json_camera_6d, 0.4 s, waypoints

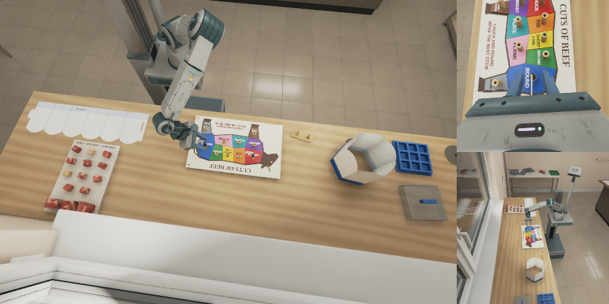R -110 -38 972, 59 30 75, -6 94 -34, 40. Base. Camera 1827, 0 -34 -94
{"arm": {"position": [-0.110, -0.038, 0.972], "rotation": [0.805, -0.157, -0.572, -0.056, 0.940, -0.337], "gripper": 0.040}, "base": [0.000, 0.000, 0.000]}

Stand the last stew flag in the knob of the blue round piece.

{"arm": {"position": [-0.133, -0.051, 0.942], "rotation": [0.811, -0.154, -0.565, -0.056, 0.940, -0.337], "gripper": 0.040}, "base": [0.000, 0.000, 0.000]}
